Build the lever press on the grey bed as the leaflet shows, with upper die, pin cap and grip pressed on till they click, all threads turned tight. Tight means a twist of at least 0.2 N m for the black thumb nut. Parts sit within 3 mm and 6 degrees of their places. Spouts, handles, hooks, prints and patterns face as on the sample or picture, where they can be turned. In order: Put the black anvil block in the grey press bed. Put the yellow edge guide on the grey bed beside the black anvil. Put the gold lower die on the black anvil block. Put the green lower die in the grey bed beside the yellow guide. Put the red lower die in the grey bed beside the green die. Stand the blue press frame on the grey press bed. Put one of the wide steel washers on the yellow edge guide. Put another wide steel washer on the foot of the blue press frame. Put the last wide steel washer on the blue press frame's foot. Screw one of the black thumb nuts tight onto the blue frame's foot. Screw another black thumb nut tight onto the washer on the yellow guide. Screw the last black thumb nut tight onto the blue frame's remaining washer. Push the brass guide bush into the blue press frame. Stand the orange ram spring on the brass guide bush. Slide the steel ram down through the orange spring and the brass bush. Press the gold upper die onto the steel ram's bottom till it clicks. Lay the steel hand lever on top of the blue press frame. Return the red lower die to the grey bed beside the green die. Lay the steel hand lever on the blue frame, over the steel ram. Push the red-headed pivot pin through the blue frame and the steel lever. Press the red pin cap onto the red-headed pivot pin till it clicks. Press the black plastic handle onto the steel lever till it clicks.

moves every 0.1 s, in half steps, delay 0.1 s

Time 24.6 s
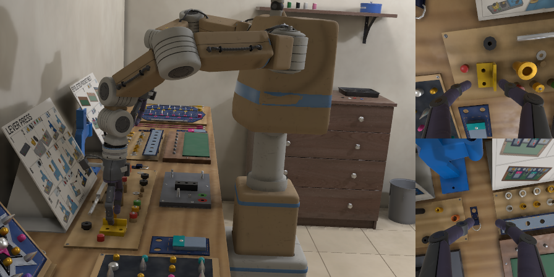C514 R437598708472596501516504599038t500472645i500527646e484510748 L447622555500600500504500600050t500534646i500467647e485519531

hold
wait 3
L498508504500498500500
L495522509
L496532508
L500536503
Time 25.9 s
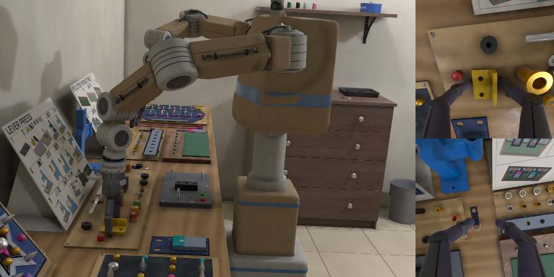C514 R437598708472596501516504599038t500472645i500527646e484510749 L446631556500600500503500600050t500534646i500467647e483526535

hold
Lt500489500i500511500
Lt500492499i500511498
Lt500481494i500528491
Lt500472488i500541480
L504488502t500469486i500543478
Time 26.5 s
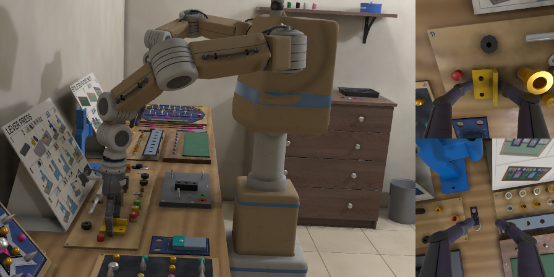C514 R437598708472596501517504599038t500472645i500527646e484510748 L446631556500600500503500600036t500527645i500474646e483526535

L505470503t500469487i500543478
L519452518i500543478
L543444542500498500500
L564446569
L576452590502498499500
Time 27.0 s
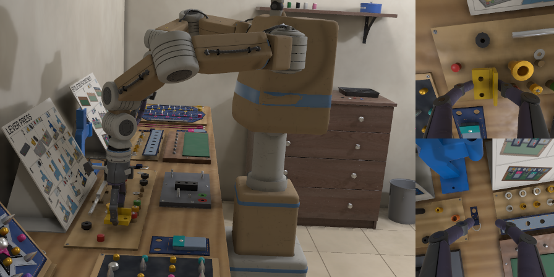C514 R437598708472596501516504599038t500472645i500527646e484510749 L452623562499600500503500600035t500526645i500474646e484519532

L580460605502498499500
L578468612
L574476617499496498500
L571480620
L567486620502496499500
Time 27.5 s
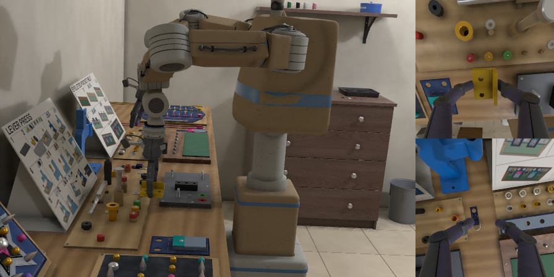C514 R437598708472596501517504599038t500472645i500527646e484510748 L471614589499600499500501600035t500526645i500474646e478518547

L565494622502496499500e477508620
L559506611
L550518596500496500500
L535522564
L519522534
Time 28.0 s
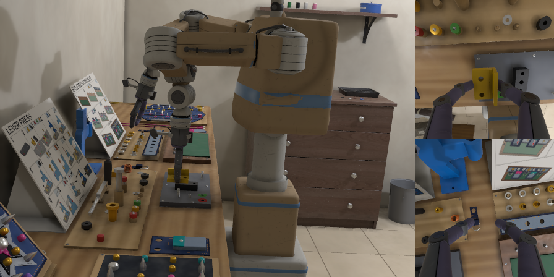C514 R437598709472596501516504599038t500472645i500527646e484510748 L485616618500600499497501600035t500526645i500474646e475522574

L507516509
L503510500
hold
L503498500
hold
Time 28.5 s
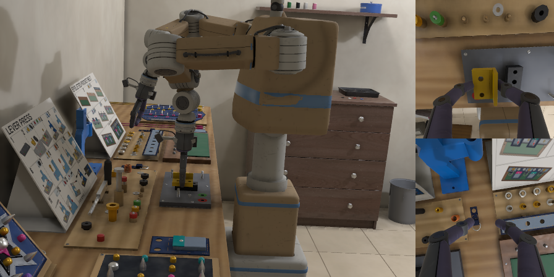C514 R437598708472596501516504599038t500472645i500527646e484510748 L486620620500600500497500600035t500526645i500474646e475524576

hold
hold
hold
L502498496
hold
L502498496
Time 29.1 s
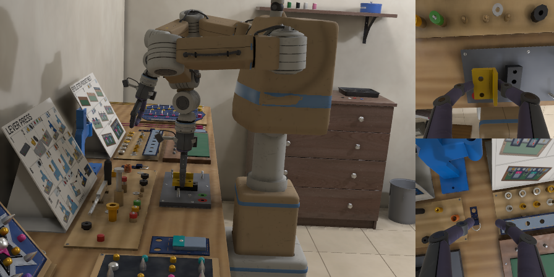C514 R437598708472596501516504599038t500472645i500527646e484510748 L486620620500600500497500600035t500526645i500474646e475524576

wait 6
L503500498
L506502498
L506506498
L506508498500500503500
L503508498
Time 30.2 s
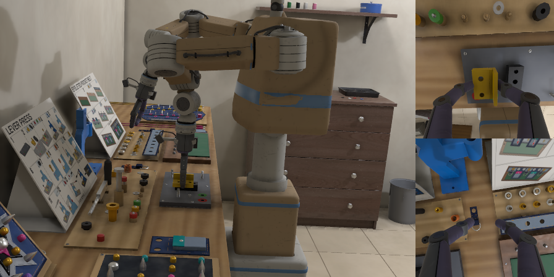C514 R437598708472596501516504599038t500472645i500527646e484510748 L486621620499600500497500600035t500526645i500474646e476526576

L503508498
L503508498
L503510498
L502510499
L502508499
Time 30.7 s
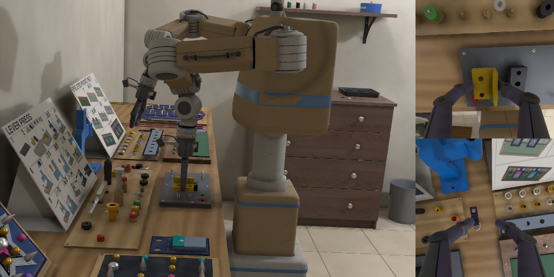C514 R437598708472596501517504599038t500472645i500527646e484510748 L487624620498600499497501600035t500526645i500474646e476528576

L502508499
L503508498
L503508498
L503508498
L502508499
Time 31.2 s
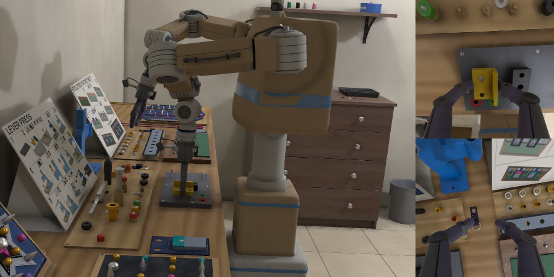C514 R437598708472596501516504599038t500472645i500527646e484510748 L487627620499600499497501600035t500526645i500474646e476530576

L502508499
L502508499
L503506498
L503504498
hold
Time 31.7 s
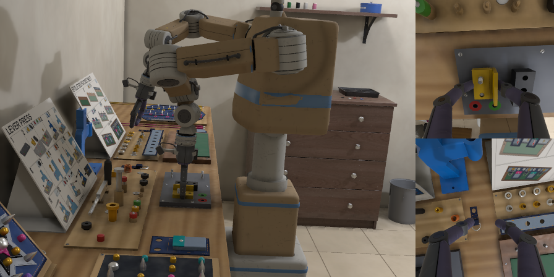C514 R437598708472596501516504599038t500472645i500527646e484510748 L487629620498600499497501600035t500526645i500474646e477531577

hold
L502498499
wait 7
Lt500478492i500533487
Lt500493499i500510498
Lt500501500i500499500
Lt500503500i500497500
Lt500504500i500497500
hold
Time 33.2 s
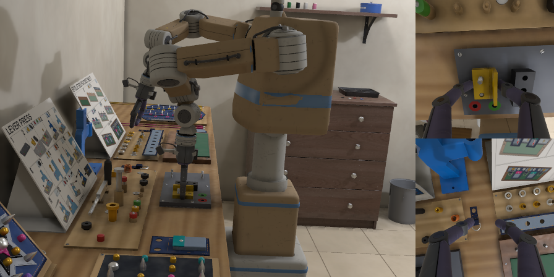C514 R437598708472596501517504599038t500472645i500527646e484510748 L487629620498600499497501600041t500529645i500471646e477531577

Lt500502500i500498500
Li500498500
Li500498500
Lt500501500i500498500
L503494498i500498500
L503480498
L500462497502496499500t500501500
L495448497505488496500i500499501
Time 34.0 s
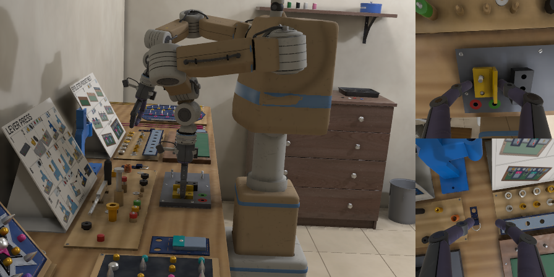C514 R437598708472596501516504599038t500472645i500527646e484510748 L487627620499600500497500600046t500531645i500469646e476531576

L486448486505480493500t500502501
L473456460508468491500
L458466434512456486500
L441476409515442480500
L428486399517436476500
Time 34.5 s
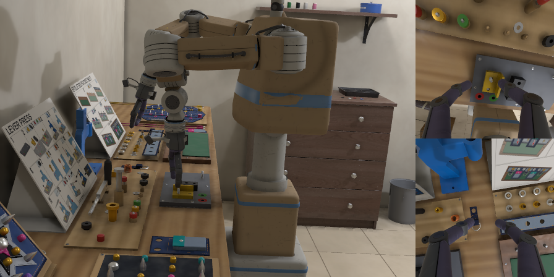C514 R437598708472596501516504599038t500472645i500527646e484510748 L478616609507599509464494593049t500533646i500468647e476523554

L418496399515432473500
L416508406512436473500
L422520424509448475500
L438526444505464481500
L464524470503480490500
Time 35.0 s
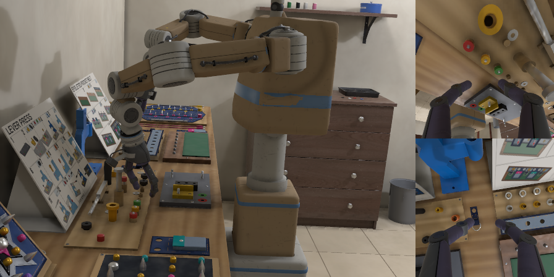C514 R437598708472596501517504599038t500472645i500527646e484510749 L458619588521594526423499564049t500533646i500468647e482527539

L484520487500490497500
L495512497
hold
L503500500
hold
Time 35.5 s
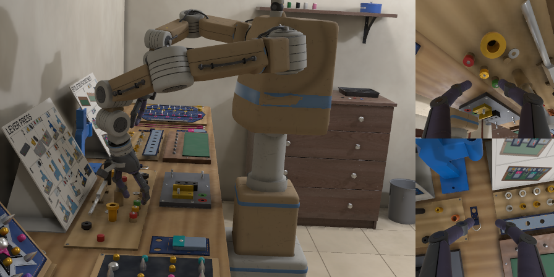C514 R437598708472596501516504599038t500472645i500527646e484510749 L456622586521594528421500561049t500533646i500468647e481529540

hold
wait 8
L503506500t500495500i500505500
L503518500499500498500
L504524499t500495500i500505500
L504526499t500495500i500505500
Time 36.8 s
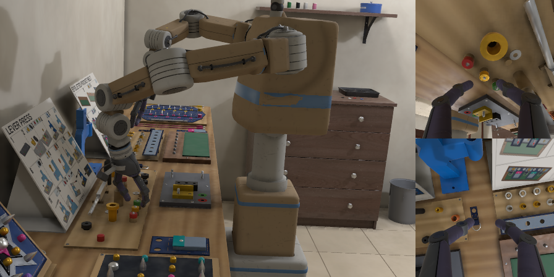C514 R437598708472596501516504599038t500472645i500527646e484510749 L456625586522594527421501561040t500528646i500472647e481531542

L503520500t500495500i500505500
L503512500t500492498i500512497
L502504499t500498500i500502500
hold
hold
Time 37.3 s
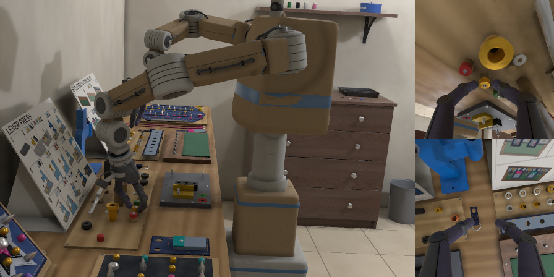C514 R437598708472596501516504599038t500472645i500527646e484510749 L456629586521594527421501561028t500523646i500478646e481533543

hold
Lt500489500i500511500
Lt500496499i500506499
Lt500496500i500504500
Lt500497499i500504499
Lt500490497i500512496
